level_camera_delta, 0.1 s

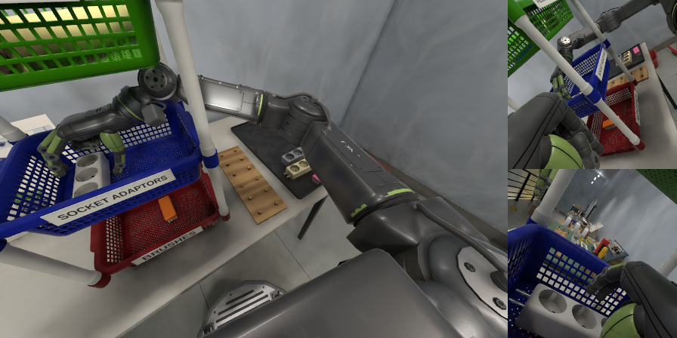R -328 253 229, -39 87 -30, -79 -48 -38, 67, tips 15 5 124, 24 87 126, 6 87 126, -10 41 61, -22 40 55. L -456 191 -73, 19 95 24, -58 31 -75, 0, tips 21 -44 80, 17 -48 124, 6 -44 74, -10 -40 66, -22 -39 59. Base. Head -22 48. Camera 532, 0 74 67, 100 0 0

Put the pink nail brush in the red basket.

R526490512476509497499t500502500i500501500m500500500r500500503l501499503 L500500500t501499500i500500500m500500500r500500500l500500500 B500500500
